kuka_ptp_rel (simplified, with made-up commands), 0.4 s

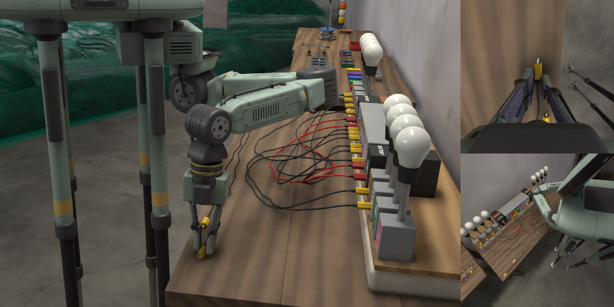R joints 42 100 88 111 -97 -83 -39, 148 -476 22, -4 -8 -100, -91 42 1, 14. Torso joints 591. Base. Camera -55 -1389 588, 25 90 -37, 97 -26 2

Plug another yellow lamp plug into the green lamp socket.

PTP_REL {A1 -2.67, A2 3.38, A3 -3.28, A4 0.27, A5 -3.91, A6 -1.88, A7 -5.06}
GRIP(0.3)
SET_torso({t1 1.0})
